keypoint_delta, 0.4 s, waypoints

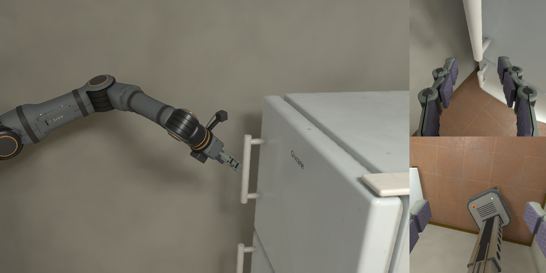R -832 416 394, 21 96 -20, -98 20 -7, 106. L 74 472 991, 54 67 51, 67 3 -75, 50. Camera 1850, 1 37 93, 100 -2 0

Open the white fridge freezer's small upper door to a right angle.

R499500500 L506512507502494509497498504
